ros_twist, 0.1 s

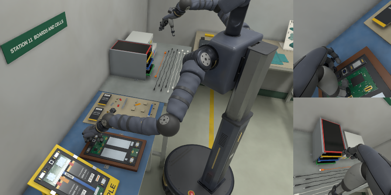R 504 -38 428, 0 0 -100, 100 0 0, 96, tips 15 -12 123, 21 106 124, 4 106 125, -13 107 122, -28 104 102. L 337 658 27, 1 1 -100, -83 -56 -2, 28, tips 16 -17 110, 16 -77 111, 7 -44 74, -10 -41 65, -21 -40 58. Base. Camera -428 1020 957, 57 -55 -61, -67 -74 5

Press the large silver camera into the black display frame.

right_twist: {linear: {x: 0.000, y: 0.000, z: 0.000}, angular: {x: 0.00, y: 0.00, z: 0.00}}
right_gripper: {position: 0.096}
right_thumb: {thumb_x: 0.000, thumb_y: 0.000, thumb_z: 0.000}
right_index: {index_x: 0.000, index_y: 0.000, index_z: 0.000}
right_middle: {middle_x: 0.000, middle_y: 0.000, middle_z: 0.000}
right_ring: {ring_x: 0.000, ring_y: 0.000, ring_z: 0.000}
right_little: {little_x: 0.000, little_y: 0.000, little_z: 0.000}
left_twist: {linear: {x: -0.022, y: -0.012, z: 0.019}, angular: {x: -0.08, y: 0.12, z: 0.00}}
left_gripper: {position: 0.042}
left_thumb: {thumb_x: 0.000, thumb_y: 0.000, thumb_z: 0.000}
left_index: {index_x: 0.000, index_y: 0.000, index_z: 0.000}
left_middle: {middle_x: 0.000, middle_y: 0.000, middle_z: 0.000}
left_ring: {ring_x: 0.000, ring_y: 0.010, ring_z: 0.008}
left_little: {little_x: 0.000, little_y: 0.000, little_z: 0.000}
cmd_vel: {linear: {x: 0.000, y: 0.000}, angular: {z: 0.00}}
